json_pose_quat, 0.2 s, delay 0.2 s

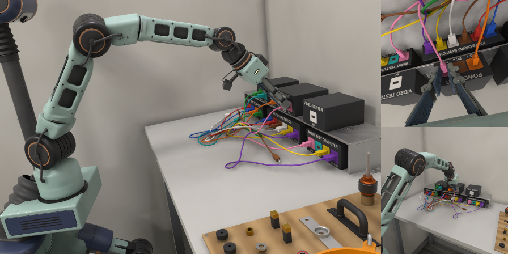R 736 81 133, 61 13 -78, -21 98 0, 17. Base. Camera 463 -976 444, -2 95 -32, 99 -3 -14
{"arm": {"position": [0.736, 0.081, 0.133], "rotation": [0.330, -0.101, 0.938, 0.035], "gripper": 0.017}, "base": [0.000, 0.000, 0.000]}

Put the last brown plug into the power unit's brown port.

{"arm": {"position": [0.715, 0.075, 0.162], "rotation": [0.331, -0.090, 0.939, 0.031], "gripper": 0.016}}
